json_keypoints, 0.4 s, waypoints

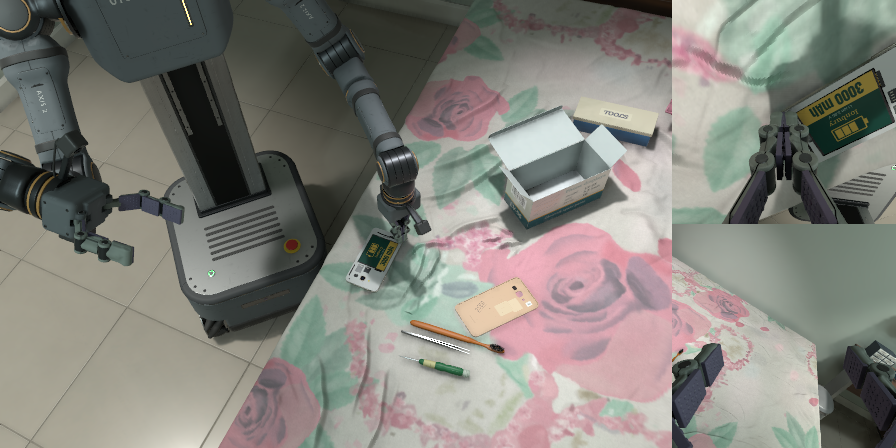R 634 -60 560, 63 76 -13, 71 -50 50, 106. L 411 337 26, 0 0 -100, 22 -98 0, 0. Camera 1153 73 1204, -57 10 -82, 32 94 -11
{"right": {"points": [557.9, -151.1, 575.2, 589.5, -27.9, 528.6, 678.5, -91.4, 591.2]}, "left": {"points": [411.2, 337.2, 146.5, 413.6, 327.0, 26.5, 409.3, 346.5, 26.4]}}

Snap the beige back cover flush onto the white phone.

{"right": {"points": [558.1, -150.9, 575.1, 589.7, -27.6, 528.5, 678.6, -91.1, 591.1]}, "left": {"points": [410.0, 337.1, 151.1, 416.3, 328.3, 31.1, 403.4, 345.2, 31.0]}}
